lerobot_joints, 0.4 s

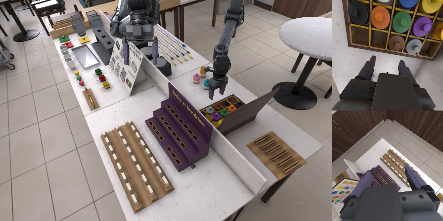R joints 30 20 -37 117 57 -101 -16, 571 -180 508, 65 0 -76, 0 -100 0, 94. L joints -16 2 -18 97 17 -80 35, 313 158 107, 0 0 -100, 55 -83 0, 66. Torso joints 776. Base. Camera 1192 -8 922, -67 -10 -73, -8 99 -6
{"right_j1.pos": 29.9, "right_j2.pos": 20.0, "right_j3.pos": -37.2, "right_j4.pos": 116.5, "right_j5.pos": 57.4, "right_j6.pos": -100.9, "right_j7.pos": -16.1, "right_grip.pos": 100, "left_j1.pos": -15.9, "left_j2.pos": 2.3, "left_j3.pos": -18.3, "left_j4.pos": 96.5, "left_j5.pos": 17.0, "left_j6.pos": -80.2, "left_j7.pos": 35.0, "left_grip.pos": 70, "t1.pos": 776.3, "forward.pos": 0.0, "left.pos": 0.0, "turn_left.pos": 0.0}

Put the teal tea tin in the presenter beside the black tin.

{"right_j1.pos": 29.9, "right_j2.pos": 20.0, "right_j3.pos": -37.3, "right_j4.pos": 116.5, "right_j5.pos": 57.3, "right_j6.pos": -100.9, "right_j7.pos": -16.0, "right_grip.pos": 100, "left_j1.pos": -27.4, "left_j2.pos": 8.7, "left_j3.pos": -27.6, "left_j4.pos": 105.5, "left_j5.pos": 23.2, "left_j6.pos": -76.3, "left_j7.pos": 39.3, "left_grip.pos": 70, "t1.pos": 776.3, "forward.pos": 0.0, "left.pos": 0.0, "turn_left.pos": 0.0}
